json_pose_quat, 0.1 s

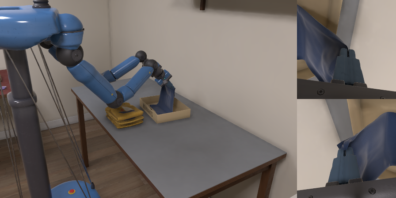R 739 -74 993, 69 0 -72, -72 13 -68, 2. L 756 48 1013, 67 -18 -72, 73 -6 69, 2. Base. Camera -206 -1324 1553, 49 79 -38, 85 -52 1
{"right": {"position": [0.739, -0.074, 0.993], "rotation": [0.281, -0.612, 0.698, -0.244], "gripper": 0.002}, "left": {"position": [0.756, 0.048, 1.013], "rotation": [0.311, 0.698, 0.612, 0.205], "gripper": 0.002}, "base": [0.000, 0.000, 0.000]}

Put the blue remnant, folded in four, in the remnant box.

{"right": {"position": [0.758, -0.076, 0.978], "rotation": [0.280, -0.615, 0.696, -0.242], "gripper": 0.006}, "left": {"position": [0.774, 0.045, 0.998], "rotation": [0.310, 0.698, 0.612, 0.204], "gripper": 0.000}}
